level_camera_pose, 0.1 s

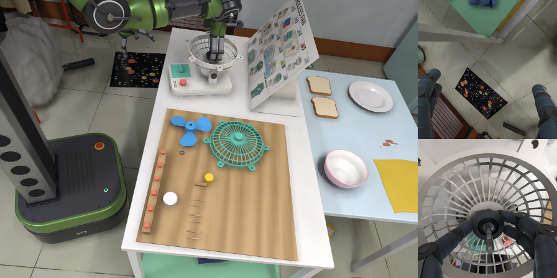R 91 645 891, 1 100 -3, 15 -3 -99, 41, tips 0 -30 146, 12 28 146, -12 29 146. L -227 858 1182, 32 92 22, -76 39 -52, 126, tips 0 75 145, 12 -74 147, -12 -74 147. Base. Camera 1578, 9 79 61, 99 -11 0
R523661473501600497515497401041t500500500i500500500m500500500 L443715545532592522424539448126t500500500i500500500m500500500 B500500500

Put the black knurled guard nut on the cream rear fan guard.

R523661473500600498456498410026t500502499i500498500m500497500
